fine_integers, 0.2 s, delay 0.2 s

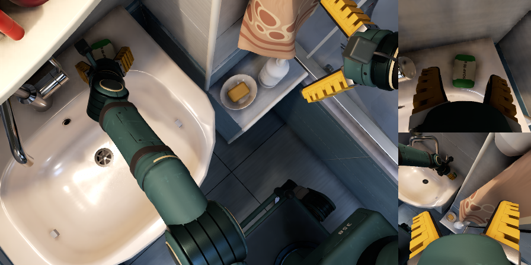R 508 -203 641, 73 25 -64, 60 -69 41, 87. L 817 23 288, 61 -25 -75, -38 -93 0, 73. Camera 491 31 1171, 7 -7 -100, -67 -74 0
50807,-20284,64142,24829,11964,12845,8701,81717,2325,28828,27673,-5440,10337,7287

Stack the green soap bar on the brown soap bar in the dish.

50799,-20273,64149,24828,11965,12846,8699,83123,1799,26653,27911,-4857,10426,7204
